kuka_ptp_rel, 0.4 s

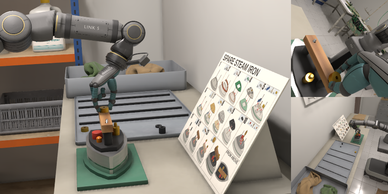R joints -23 61 -34 45 15 114 156, 507 43 150, 0 0 -100, -93 -38 0, 11, tips 13 23 104, 12 56 106, 6 37 53. Torso joints 538. Base. Camera 453 -1154 467, 14 96 -24, 99 -15 -4

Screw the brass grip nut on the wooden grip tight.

PTP_REL {A1 -9.13, A2 -8.30, A3 -0.46, A4 15.67, A5 -13.60, A6 -15.18, A7 -21.12}
GRIP(16.3)
SET_thumb({thumb_x -0.7, thumb_y -6.2, thumb_z 0.6})
SET_index({index_x -0.3, index_y 7.2, index_z 1.2})
